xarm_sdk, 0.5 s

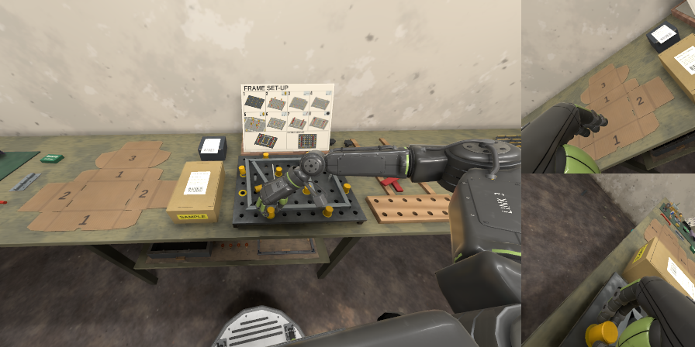R 416 -106 886, 6 3 -100, -3 100 3, 17, tips 15 31 124, 24 63 125, 6 64 125, -10 43 56, -22 41 51. L 303 431 1178, 0 0 -100, -100 0 0, 96, tips 15 12 123, 21 -106 124, 4 -106 125, -13 -107 122, -28 -104 102. Base. Head -10 45. Camera 101 -13 1390, 70 -12 -71, -18 -98 0
right.set_servo_cartesian([415.7, -106.3, 886.2, 178.4, 3.5, -178.3])
right.set_gripper_position(154)
right.move_thumb(15.4, 31.4, 123.9)
right.move_index(23.5, 63.3, 124.7)
right.move_middle(6.3, 64.3, 124.7)
right.move_ring(-9.8, 43.0, 55.7)
right.move_little(-21.9, 41.5, 51.1)
left.set_servo_cartesian([302.7, 431.3, 1178.1, 180.0, 0.0, -90.0])
left.set_gripper_position(850)
left.move_thumb(15.1, 12.0, 123.1)
left.move_index(21.1, -105.7, 124.2)
left.move_middle(4.0, -106.2, 125.3)
left.move_ring(-12.5, -106.9, 121.5)
left.move_little(-28.1, -104.4, 102.2)
base.move(0.0, 0.0, 0.0)
head.move(-10.1, 44.9)

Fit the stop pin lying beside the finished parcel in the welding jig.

right.set_servo_cartesian([415.8, -106.0, 882.2, 178.4, 3.6, -178.4])
right.set_gripper_position(24)
right.move_thumb(15.4, 38.4, 121.9)
right.move_index(23.5, 60.3, 123.6)
right.move_middle(6.3, 60.3, 123.7)
right.move_ring(-9.9, 43.3, 55.4)
right.move_little(-21.4, 41.1, 51.1)
left.set_servo_cartesian([302.6, 431.4, 1178.2, 180.0, 0.0, -90.0])
base.move(0.0, -0.2, 0.0)
head.move(-10.0, 44.9)
